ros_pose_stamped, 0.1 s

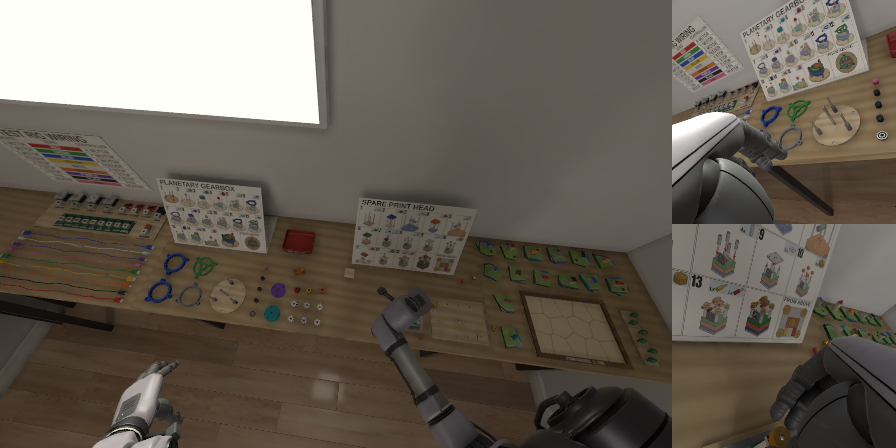R 291 -350 105, 0 0 -100, 13 -99 0, 22, tips 15 28 125, 22 65 125, 5 65 125, -11 40 66, -27 38 59. L 370 320 272, 0 0 -100, -100 0 0, 96, tips 15 12 123, 26 -105 124, 5 -106 125, -16 -106 122, -40 -102 103. Base. Head -28 58. Camera 221 -32 961, 47 -25 -85, -47 -88 0
right_pose: {position: {x: 0.2910, y: -0.3504, z: 0.1054}, orientation: {x: -0.998, y: -0.067, z: 0.000, w: 0.002}}
right_gripper: {position: 0.0219}
right_thumb: {thumb_x: 0.0148, thumb_y: 0.0280, thumb_z: 0.1248}
right_index: {index_x: 0.0220, index_y: 0.0647, index_z: 0.1253}
right_middle: {middle_x: 0.0050, middle_y: 0.0651, middle_z: 0.1254}
right_ring: {ring_x: -0.0113, ring_y: 0.0404, ring_z: 0.0657}
right_little: {little_x: -0.0271, little_y: 0.0378, little_z: 0.0591}
left_pose: {position: {x: 0.3705, y: 0.3200, z: 0.2718}, orientation: {x: -0.707, y: 0.707, z: 0.000, w: 0.000}}
left_gripper: {position: 0.0960}
left_thumb: {thumb_x: 0.0150, thumb_y: 0.0120, thumb_z: 0.1231}
left_index: {index_x: 0.0259, index_y: -0.1054, index_z: 0.1244}
left_middle: {middle_x: 0.0050, middle_y: -0.1062, middle_z: 0.1253}
left_ring: {ring_x: -0.0161, ring_y: -0.1063, ring_z: 0.1217}
left_little: {little_x: -0.0397, little_y: -0.1020, little_z: 0.1032}
base: {forward: 0.0000, left: 0.0000, turn_left: 0.000}
head: {pan: -0.488, tilt: 1.012}

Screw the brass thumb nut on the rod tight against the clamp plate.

right_pose: {position: {x: 0.2883, y: -0.3512, z: 0.1075}, orientation: {x: -0.949, y: -0.315, z: 0.001, w: 0.002}}
right_gripper: {position: 0.0223}
right_thumb: {thumb_x: 0.0149, thumb_y: 0.0281, thumb_z: 0.1248}
right_index: {index_x: 0.0221, index_y: 0.0647, index_z: 0.1253}
right_middle: {middle_x: 0.0050, middle_y: 0.0650, middle_z: 0.1254}
right_ring: {ring_x: -0.0115, ring_y: 0.0403, ring_z: 0.0652}
right_little: {little_x: -0.0274, little_y: 0.0378, little_z: 0.0585}
left_pose: {position: {x: 0.3693, y: 0.3196, z: 0.2709}, orientation: {x: -0.707, y: 0.707, z: 0.000, w: 0.000}}
base: {forward: -0.0001, left: 0.0000, turn_left: 0.000}
